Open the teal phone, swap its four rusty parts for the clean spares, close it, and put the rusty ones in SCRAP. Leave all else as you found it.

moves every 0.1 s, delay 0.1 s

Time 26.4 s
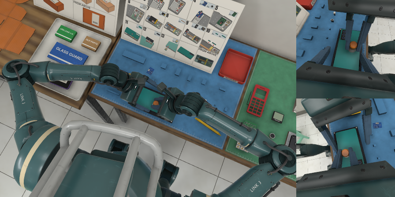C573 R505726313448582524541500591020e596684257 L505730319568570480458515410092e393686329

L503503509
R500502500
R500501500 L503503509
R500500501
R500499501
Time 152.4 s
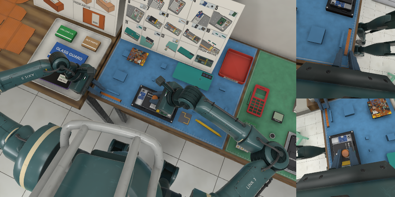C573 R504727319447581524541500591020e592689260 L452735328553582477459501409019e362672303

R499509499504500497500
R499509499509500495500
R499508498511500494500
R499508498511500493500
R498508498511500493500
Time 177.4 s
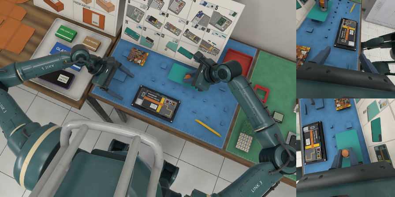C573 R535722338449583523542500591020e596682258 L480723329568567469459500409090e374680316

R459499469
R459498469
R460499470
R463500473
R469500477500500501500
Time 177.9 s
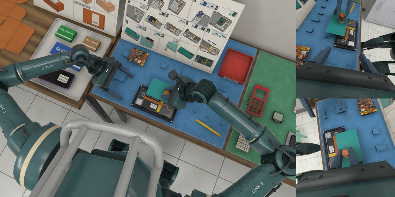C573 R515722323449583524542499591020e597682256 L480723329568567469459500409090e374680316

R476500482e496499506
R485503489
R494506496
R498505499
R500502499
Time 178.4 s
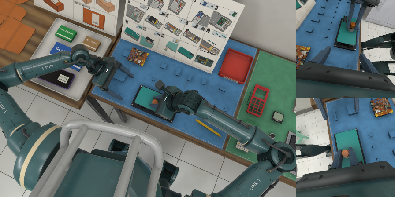C573 R504724314449583524542500591020e595683259 L480723329568567470459500409090e374680316

hold
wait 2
R499502500
R499503500500499500500
R499503500
R500503500
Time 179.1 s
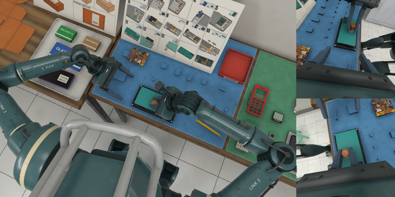C573 R504725314449583523541500591020e595684259 L480723329568567470459500409090e374680316

R500503500
R500503500
R500504500
R500506500
R500507500
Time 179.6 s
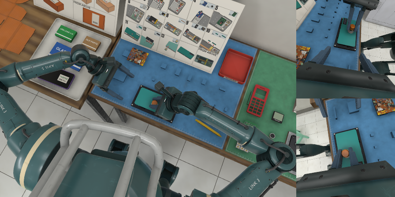C573 R504727314449583523541500591020e594685259 L480723329568567470459500409090e374680316

R500509500
R500509500494500501500
R501508501488500504500
R501508501486500505500
R501507501486501505500
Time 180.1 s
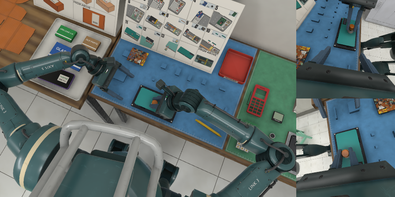C573 R504727314445582518541507591021e594685259 L480723329568567470459501409090e374680316

R501507501487501504500
R501507501488500504500
R501506501492500502500
hold
hold
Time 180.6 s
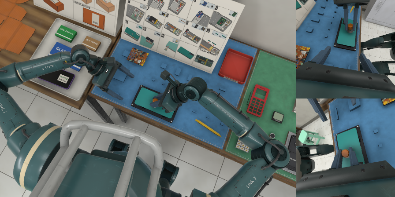C573 R504726315439579502539528588020e592687261 L480723329568567470459501409090e374680316

R500497500 L492495499500502501460
R500489503500500499500 L483489497501505502460
R496486513502500499500 L473482495502508504460
R493491524504500498500e488491517 L467478494503510505465
R491496536505500497500e482490523 L466478495503510505500
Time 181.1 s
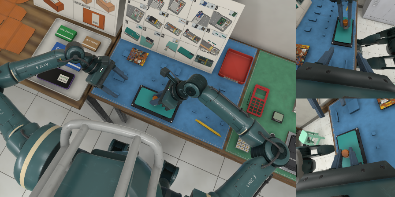C573 R504723317439580502540528588020e591686264 L473719328563570466453500412066e371677314

R489499543507500496500 L468480495502509504500
R487500547508500496500 L473482495502508504500
R487500547508500497500 L479486496502507503500
R488500548508500497500 L485491497501505502500
R488500547508501497500 L490494499500503501500
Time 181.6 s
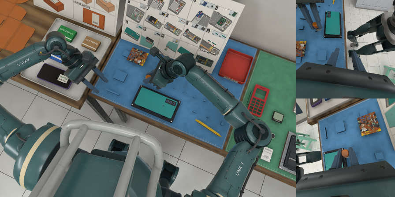C573 R497722341444582512540514590020e577682277 L457708325552576461439501421040e365672307

R489500543507501497500 L495497500500502501500
R490501538507500497500 L499499500
R493505529506500498500
R495509519504501499500
R498511509
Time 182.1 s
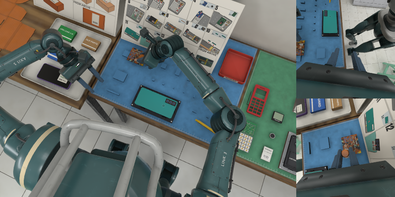C573 R491722362448583522540501591020e560681287 L454706325550577459437500423040e364671307

R500511503
R500507501
hold
hold
hold
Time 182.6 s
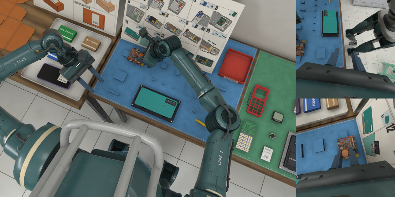C573 R490727365449583524541500591020e557683287 L454706325550577459437500423040e364671307

hold
R500501500
R500502500
R499503500
R499504500
R500504500
R500504500e500498501
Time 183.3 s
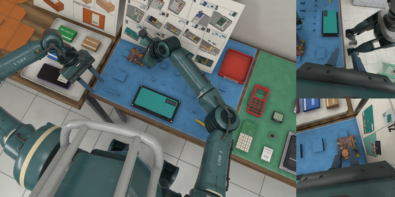C573 R490728365449583524541500591020e557684287 L454706325550577459437500423040e364671307

R500504500
R500500500
hold
hold
hold
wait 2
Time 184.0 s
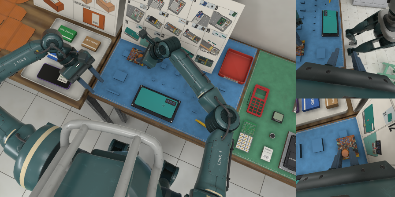C573 R490728365449583524541500591020e557683287 L454706325550577459437500423040e364671307

R500498500
R501490500
R503481499500501500500
R513483493500505500500
R524491487500510500500
R535496483500514500500
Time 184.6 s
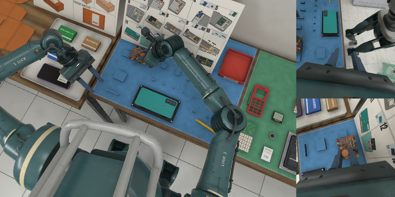C573 R494722363451583526546499589020e561681286 L454706325550577459437500423040e364671307

R540498479500517500500
R541500478500517500500e542496471
R541500478500517500500e537494471
R542499478499517500500e534493470
R542500478499518500500
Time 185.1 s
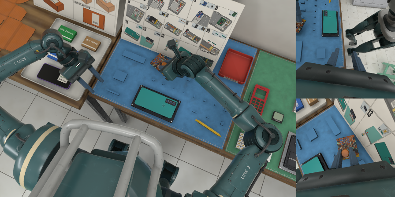C573 R517722351462583541572499569020e584679272 L454706325550577459437500423040e364671307

R542500479500518500500
R542499479500517500500
R542500478499517500500
R542500479499518500500
R542500480500518500500e517495467
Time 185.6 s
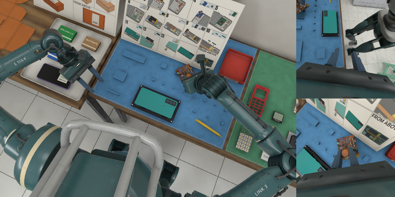C573 R540722339477583551591500541020e599677254 L454706325550577459437500423040e364671307

R542499479500517500500e514494468
R541499480500517500500e512495469
R541500483500518500500
R539500492500518500500
R537500503499518500500
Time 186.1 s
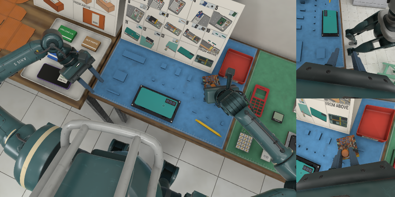C573 R563721329496583556600500507020e607675236 L454706325550577459437500423040e364671307

R534501517499518499500
R529501527500517499500
R528501534500517499500
R526501536500517500500
R521500532501514500500e489498526
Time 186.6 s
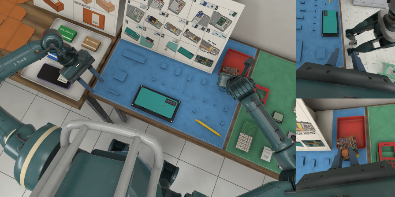C573 R581722342514583553597500474020e605676242 L454706325550577459437500423040e364671307

R517500525501511499500
R512499518501508499500
R507500511500505500500
R503500506500502500500
hold
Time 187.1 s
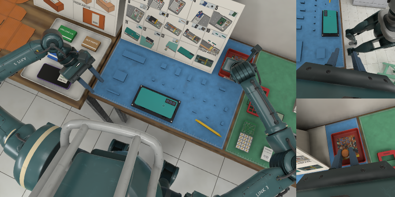C573 R588722353523583550591500458020e599676253 L454706325550577459437500423040e364671307

hold
R500500500
R501500500
hold
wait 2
R500508501
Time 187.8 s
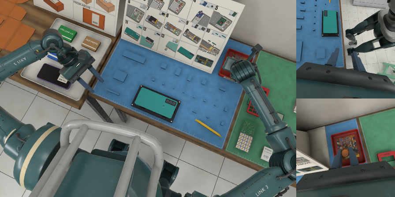C573 R588722353523583551591500458020e599676254 L454706325550577459437500423040e364671307

R500516502
R499516502
R499511502
R500508501
R500506500
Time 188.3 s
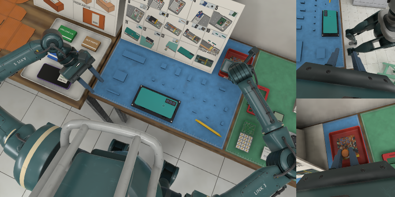C573 R588728354523583551591500458020e598679255 L454706325550577459437500423040e364671307

R500506500
R500506499
R500508499
R500509499499500501500
R501509499501500506500
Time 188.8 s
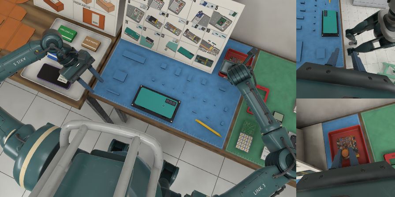C573 R588730355524582552591500458020e598680255 L454706324550577459437500423040e364671307

R502508499503500511500
R502508499504500513500
R502508498505500513500
R502509498505500513500
R502507499504500511500
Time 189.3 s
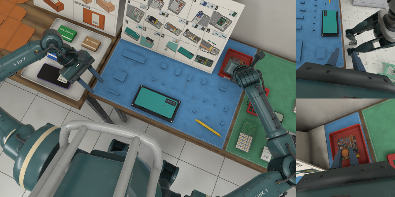C573 R588729354510581558589518459020e601682249 L454706324550577459437500423040e364671307

R502508499501501507500
hold
hold
R501496499e501493501
R500483498
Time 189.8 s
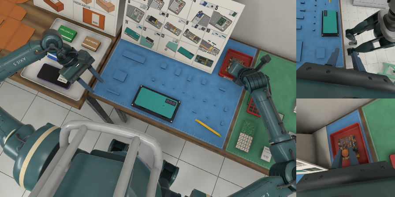C573 R589729354501579562587530460020e602683246 L454706324550577459437500423040e364671307

R493473492
R485475481
R479486471
R473495463500499500500
R470499461500497500500
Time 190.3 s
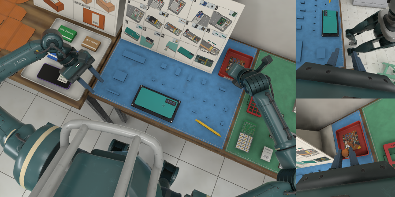C573 R583719346502580561587529459020e605678241 L454706325550577459437500423040e364671307

R471500465499495500500e506496479
R475501474499490499500e504495485
R480500483499485498500
R482501487498482497500
R483500488498482497500
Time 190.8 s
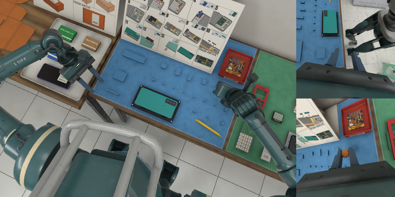C573 R570719330496580560591527470020e608677230 L454706325550577459437500423040e364671307

R483500487499482497500
R482500487500481497500
R482500487500481497500
R483500487500482497500
R483500487500482496500
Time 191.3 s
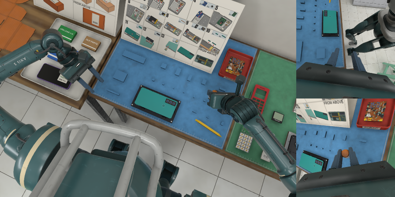C573 R559719322479582554598520507020e609676227 L454706325550577459437500423040e364671307

R483500487500482496500
R483500487501482497500
R482500487501481498500
R483500486501482497500
R483500486502482497500
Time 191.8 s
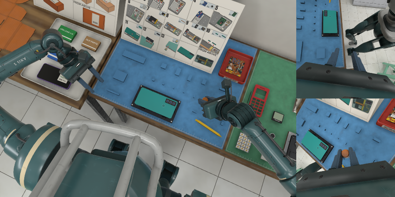C573 R550719315467583546590513541020e609676226 L454706325550577459437500423040e364671307

R482500486502482498500e500498500
R483500486502481498500e500497501
R483500486502482497500
R483500486502482498500
R483500486502482498500
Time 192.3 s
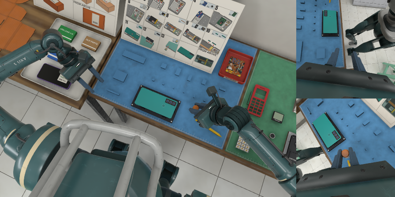C573 R541719306457583536571507570020e609676226 L454706325550577459437500423040e364671307

R483501485503482498500
R485502486503483499500
R487506488502485499500
R491514492501490499500
R495521496500495500500
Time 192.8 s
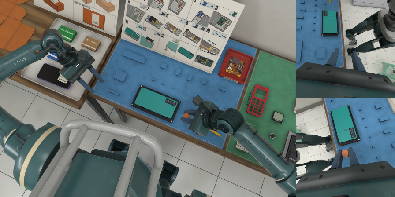C573 R533720299450583526547501588020e608677228 L454706325550577459437500423040e364671307

R498521499
R500518499
R501514500
R501511500
R500507500
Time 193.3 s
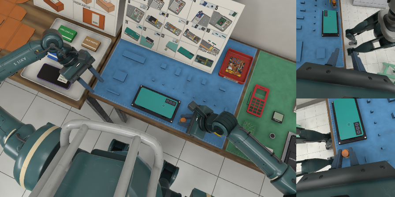C573 R531730298449583522541501591020e608681228 L454706325550577459437500423040e364671307

hold
hold
R500500500501500500526
hold
hold
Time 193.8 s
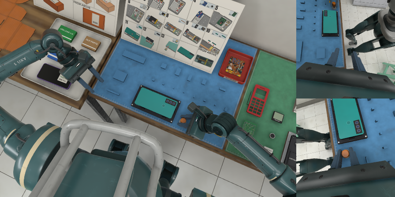C573 R531732298449583523541500591027e608682228 L454706325550577459437500423040e364671307

hold
hold
hold
R500499500
R500490500
R500480500
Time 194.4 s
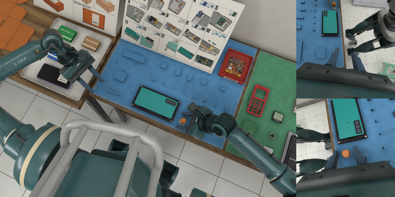C573 R531731298449583523541500591046e608682227 L454706325550577459437500423040e364671307

R500479501e502489501
R500486500
R500493500
hold
hold
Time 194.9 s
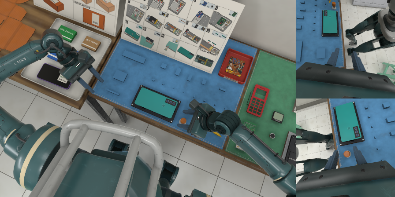C573 R531723298449583523541500591046e608678228 L454706325550577459437500423040e364671307

R500500500
R500499500
R503495498499500499500
R507491494
R515491487499500498500
R524493479498500496500
R531493472498500494500
